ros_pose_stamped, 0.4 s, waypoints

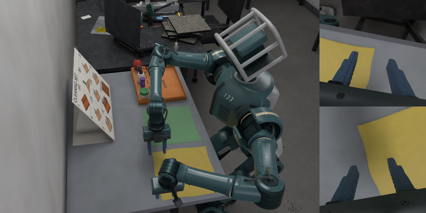R 422 109 72, 0 20 -98, -100 3 1, 50. L 430 325 79, -1 -21 -98, 100 -2 0, 50. Base. Camera 593 963 1107, -15 -73 -67, -98 19 2
right_pose: {position: {x: 0.4221, y: 0.1086, z: 0.0724}, orientation: {x: -0.694, y: 0.713, z: 0.071, w: 0.069}}
right_gripper: {position: 0.0503}
left_pose: {position: {x: 0.4304, y: 0.3250, z: 0.0788}, orientation: {x: 0.712, y: 0.695, z: -0.074, w: 0.072}}
left_gripper: {position: 0.0502}
base: {forward: 0.0000, left: 0.0000, turn_left: 0.000}

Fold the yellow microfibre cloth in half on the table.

right_pose: {position: {x: 0.4222, y: 0.1080, z: 0.0725}, orientation: {x: -0.694, y: 0.713, z: 0.071, w: 0.070}}
left_pose: {position: {x: 0.4305, y: 0.3250, z: 0.0789}, orientation: {x: 0.710, y: 0.696, z: -0.075, w: 0.072}}
base: {forward: -0.0102, left: -0.0046, turn_left: 0.002}
